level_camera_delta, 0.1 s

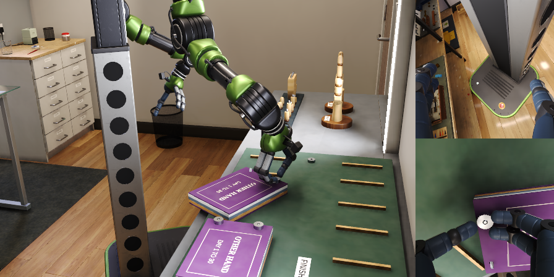R 154 560 1106, 0 100 0, -76 0 -64, 15, tips 0 -18 128, 12 16 130, -12 12 130. L -180 577 1779, -21 70 -68, -73 35 59, 126, tips 0 75 145, 12 -74 147, -12 -74 147. Base. Camera 612, -1 37 93, 100 4 0

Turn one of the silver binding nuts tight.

R500500501501435500507t500497500i500503499m500505500 L500500500500500500500 B500500500
